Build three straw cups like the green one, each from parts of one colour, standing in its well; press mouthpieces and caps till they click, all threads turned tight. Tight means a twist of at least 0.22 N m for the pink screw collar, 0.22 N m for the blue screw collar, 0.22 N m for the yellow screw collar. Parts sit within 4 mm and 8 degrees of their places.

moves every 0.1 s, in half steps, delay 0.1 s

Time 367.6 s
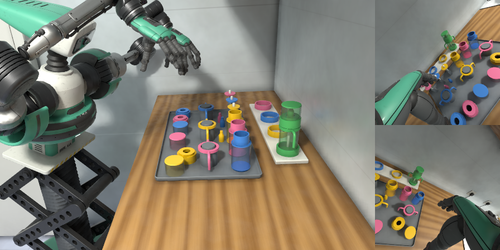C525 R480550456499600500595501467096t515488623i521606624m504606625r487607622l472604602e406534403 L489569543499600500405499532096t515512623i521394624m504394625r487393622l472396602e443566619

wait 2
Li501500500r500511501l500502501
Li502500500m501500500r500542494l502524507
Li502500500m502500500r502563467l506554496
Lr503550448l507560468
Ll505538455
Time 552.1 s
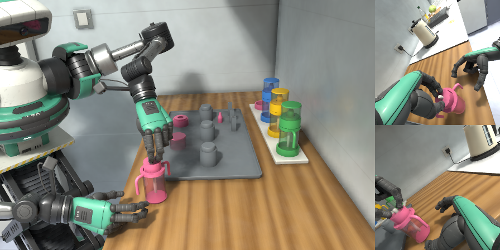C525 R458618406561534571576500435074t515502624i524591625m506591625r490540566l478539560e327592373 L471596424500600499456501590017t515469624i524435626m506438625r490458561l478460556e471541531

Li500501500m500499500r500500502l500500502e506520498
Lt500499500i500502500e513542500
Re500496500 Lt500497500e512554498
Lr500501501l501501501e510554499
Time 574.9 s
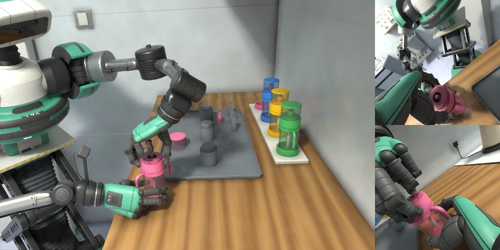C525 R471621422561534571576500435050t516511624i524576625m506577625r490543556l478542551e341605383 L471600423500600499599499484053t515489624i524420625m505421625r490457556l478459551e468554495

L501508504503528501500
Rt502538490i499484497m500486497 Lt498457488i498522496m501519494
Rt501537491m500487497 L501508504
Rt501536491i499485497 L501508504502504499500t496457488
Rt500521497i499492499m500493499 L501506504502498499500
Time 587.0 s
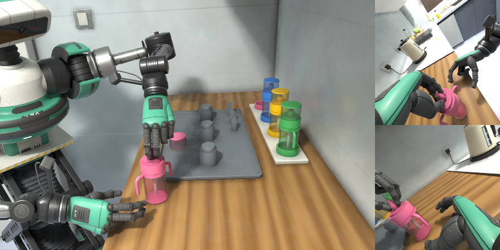C525 R456618406561534571576500435074t515502624i523591625m506591625r490540566l479539560e326592373 L472593423495600493487506599008t516466624i524440626m505445624r490457556l478458551e472550534

L500528500
L500526500
L500514500
L500502500t501480492i498514495m499508496
L499500498t500493498i500505499m500503499
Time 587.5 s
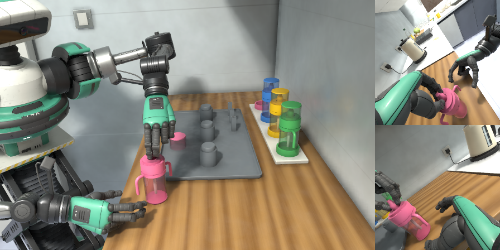C525 R457618406561534571576500435074t515502624i523591625m506591625r490540566l479539560e326592373 L473593423495600493487506599008t517465624i523439627m507445624r490457556l478458551e472550534

L500500500t500501500i499500500m500500499
Lt500501500i499499500m500499500
Lt500501500i499498500m500498500
Lt500502500i500498500m500497500
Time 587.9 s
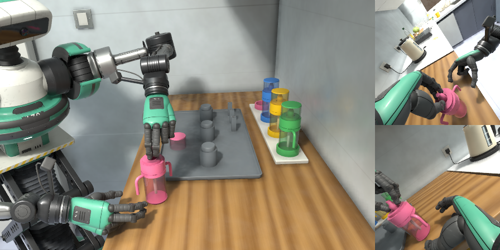C525 R457618406561534571576500435074t515502624i523591625m506591625r490540566l479539560e326592373 L473593423495600494487505599012t517468624i523437627m507444624r490457556l478458551e472550534

Lt500505500i500494499m500492500r500501501l500501501
Lt499506500i500496498m500490500r500501502
Lt499503500i500498499m500493501r500502506l501502505
Lr500501504l500501503
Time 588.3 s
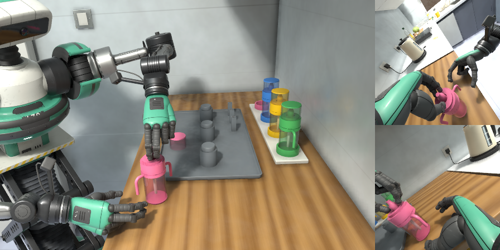C525 R457618406561534571576500435074t515502624i523591625m506591625r490540566l479539560e326592373 L473593423495600494487505599022t517472624i523433626m507437624r490458557l478459551e472550534

L500494500i500501500l501501506
L500466500t499500500r500502503l500501504
L501438508t499503500i501497500m500497500r500502503l501501504
L504444539500502500500t499509500i501492500m500491500r500501503l500500502
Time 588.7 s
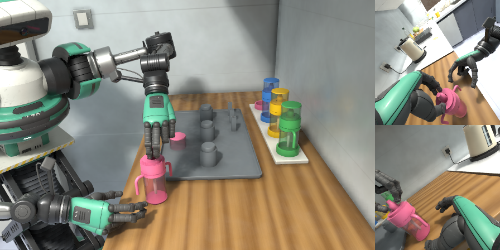C525 R457618406561534571576500435074t515502624i523591625m506591625r490540566l479539560e326592373 L473591423495600494487505599025t516473624i523433625m507433625r490460562l479461558e472549534

L511470572501506497500t500514500i500487500m500486500e486502561
L515508592503508497500t500517500i500484500m500483500r500499502e482518580
L517534598503508497500e477530585
L517548598504508499500
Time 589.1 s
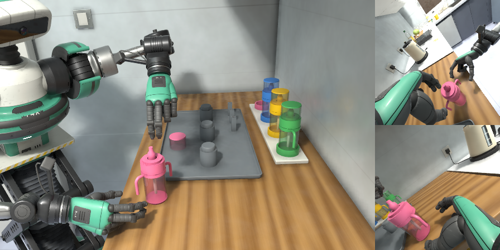C525 R457618406561534571576500435074t515502624i523591625m506591625r490540566l479539560e326591373 L475584436496600495490504599052t515486624i524420626m507419625r490460565l478461560e469549545

L516546596502508499500
L515548598504510499500
L515546598503510497500
L515546598503508497500
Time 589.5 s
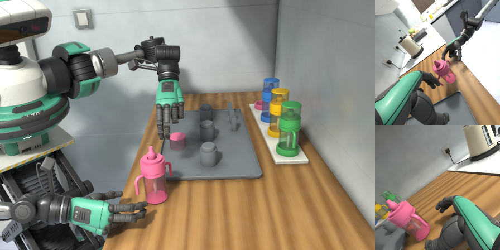C525 R457618406561534571576500435074t515502624i523591625m506591625r490540566l479539560e326591373 L478594457497600497497503600065t515493624i524414626m507413625r490460566l478461560e462558564

L515546598504508499500
L515546598504508499500
L516546596503508497500e441528546
L514540584503508497500e447528536
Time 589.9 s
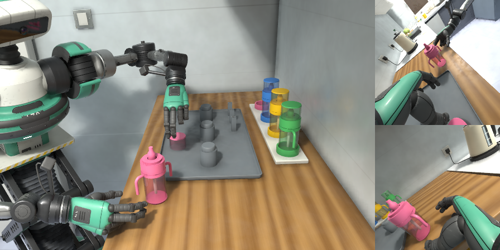C525 R457618406561534571576500435074t515502624i523591625m506591625r490540566l479539560e326591373 L481604478499600498503502600065t515493624i524414626m507413625r490460566l478461560e449564578

L511532566504506499500
L505514536
L502506512
hold
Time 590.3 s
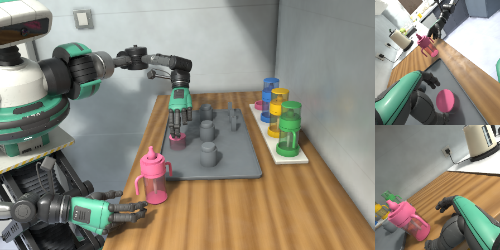C525 R457618406561534571576500435074t515502624i523591625m506591625r490540566l479539560e326592373 L483611492500600500507500600065t515493624i524414626m507413625r490460566l478461560e440568584

hold
L504506499501500515500
L506518498500500527500
L506534498501500523500
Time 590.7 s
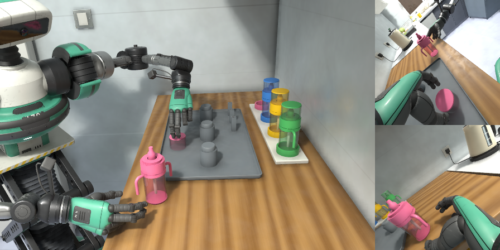C525 R457618406561534571576500435074t515502624i523591625m506591625r490540566l479539560e326592373 L484612492496600500507500600065t515493624i524414626m507413625r490460566l478461560e442568584

L502544499t500496500i500502500m500503500
L498530501t500490500i500508500m500508500
Lt500487500i500511500m500512500
Lt500498500i499500500m500501500
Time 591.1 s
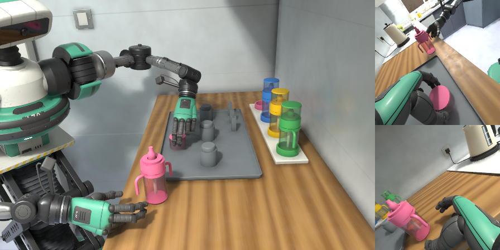C525 R457618406561534571576500435074t515502624i523591625m506591625r490540566l479539560e326592373 L484619492486599501507500600058t515489624i524417626m507416625r490460566l478461560e445567581

Lt501491499i499502499m499502499r500500499l500500499
Lt501482498i499507499m499505498r500500497l501500497
L499494498t502477497i499511499m500510498
L499470490500494500500i499512499m500510498r500500497l501500497
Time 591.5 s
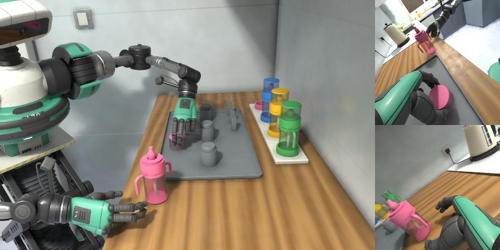C525 R457618406561534571576500435074t515502624i523591625m506591625r490540566l479539560e326592373 L484619492486599501507500600051t515485624i523418625m506419625r490460564l479461558e445567582

L496444476500486500500t501478496i499514499m500513498r500500497l500500498
L490438451500470500500l500500498
L484442425500454500500i499514498r500500497l500500498
L482446411500446500500t501477495l500499498
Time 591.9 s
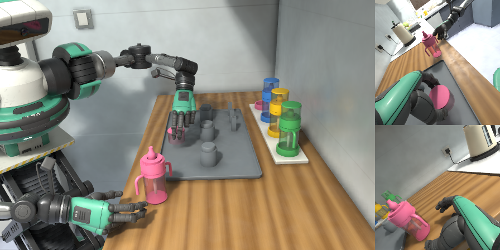C525 R457618406561534571576500435074t515502624i523591625m506591625r490540566l479539560e326592373 L483610487486599499495500600049t515484624i524419626m506420625r491460561l479460555e446566581

L483446409498444501500r500499497l500499498
L483446409498444501500
L481446409498444501500i499512498m500511497l500499498
L481446409499444503500r499499499e561460423
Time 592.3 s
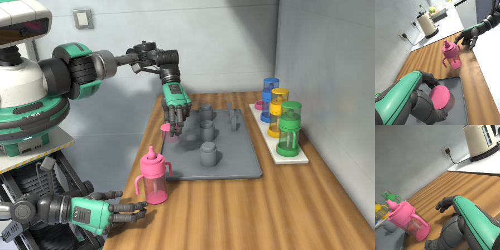C525 R457618406561534571576500435074t515502624i523591625m506591625r490540566l479539560e326592373 L480598467488599494456500590049t515485624i524420625m506421625r491459558l479459553e454562573

Re500494500 L481446409499444503500e558446408
L481444409498444501500
L482448411500444500500r500498499
L481444409500444500500
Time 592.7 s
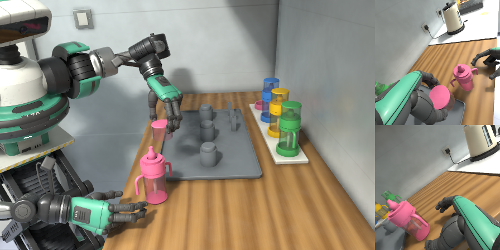C525 R457618406561534571576500435074t515502624i523591625m506591625r490540566l479539560e327591373 L476587448491599490424500565049t515485624i524420625m506421625r490459557l478459551e467552554

L479450410500444500500
L480464420498448501500e499444374
L485484433498456501500
L491512459500474500500
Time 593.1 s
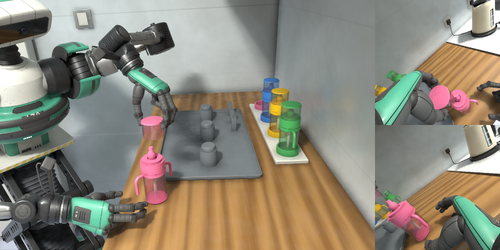C525 R457618406561534571576500435074t515502624i523591625m506591625r490540566l479539560e327591373 L473577429496599487404500529049t515485624i524420625m506421625r490457556l478459551e471540526

L496538482
L501550496
L500546500
L498530501
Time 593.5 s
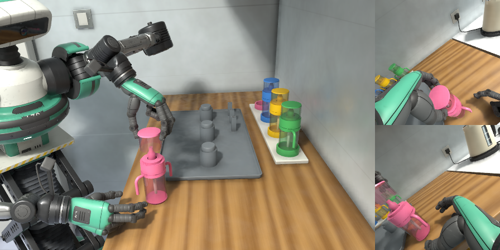C525 R457618406561534571576500435074t515502624i523591625m506591625r490540566l479539560e327591373 L472582423498599487402500518049t515485624i524420625m506421625r490457556l478459551e470540517

hold
hold
hold
L499504503502500499500t502471493i499515498m500513497
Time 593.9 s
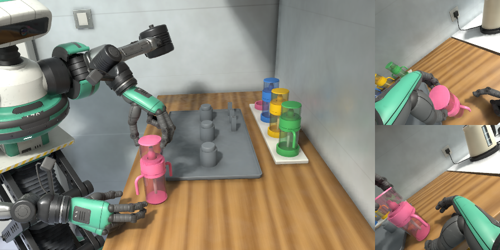C525 R457618406561534571576500435074t515502624i523591625m506591625r490540566l479539560e326591373 L472586423498599487402500518050t515485624i524420625m506421625r490457556l478459551e471541517

L498510501504500499500t504457486i498522496m499520494
L497512499t504455484i498523495m499521493
L500510500t504454483i498525495m499523493
L501510502
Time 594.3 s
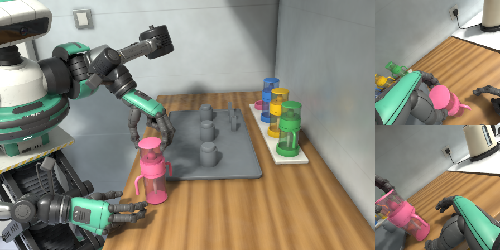C525 R457618406561534571576500435074t515502624i523591625m506591625r490540566l479539560e327591373 L471588423498599488402500518049t514484624i524420625m506421625r490457556l478459551e471542516

L501510502
L500510500
hold
hold
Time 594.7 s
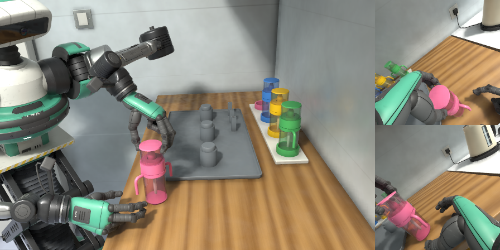C525 R457618406561534571576500435074t515502624i523591625m506591625r490540566l479539560e326591373 L471590423498599488402500518049t514484624i525420625m506421625r490457556l478459551e471543516

Lt505456484m500522493
L500504500t505457485i497524495
L500510500
L500520500
L501528502503500501500
L501532502e503506497
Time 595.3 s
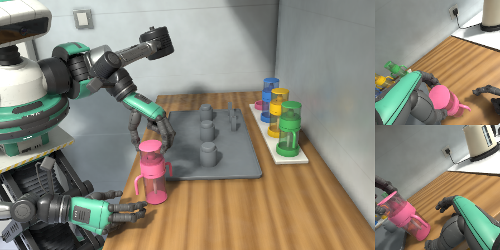C525 R457618406561534571576500435074t515502624i523591625m506591625r490540566l479539560e327591373 L471590423498599488402501518049t514484624i524420625m507421625r490457556l478459551e471543516

L500532500e501502496
Lt505455484m499522493
hold
hold
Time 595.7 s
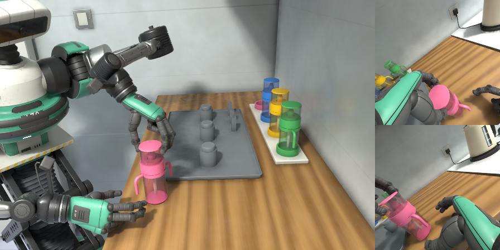C525 R457618406561534571576500435074t515502624i523591625m506591625r490540566l479539560e327591373 L471591423499599487402501518049t514484624i525420625m507421625r490457556l478459551e471542516

L500508500
L500490500
L502488499
hold
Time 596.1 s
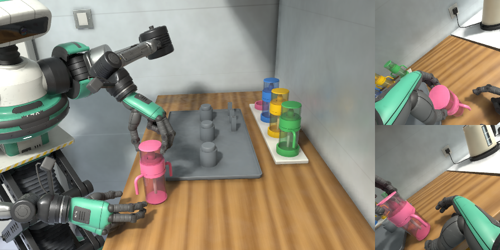C525 R457618406561534571576500435074t515502624i523591625m506591625r490540566l479539560e327591373 L471590423497599489402500518049t514484624i524420625m507421625r490457556l478459551e471542516

hold
hold
hold
hold
